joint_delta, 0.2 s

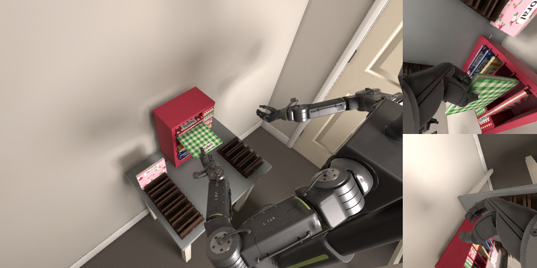R joints 27 57 -65 113 -11 -32 -112, 525 -178 232, 89 42 14, 15 0 -99, 29, tips 13 18 105, 20 61 106, 5 60 105, -8 33 55, -18 32 50. L joints 37 70 -75 113 -9 -18 -97, 520 242 253, 91 -40 11, -6 14 99, 6, tips 12 -28 104, 20 -45 105, 6 -47 105, -8 -34 50, -17 -32 45. Torso joints 853. Base. Camera 147 619 1076, 43 -42 -80, -67 -75 4

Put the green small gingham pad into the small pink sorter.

R500500500500499500500500t500500499i500500500m500500500l500500500 L569452463445568488462494t505469484i496517492m499514493r500500500l501500500
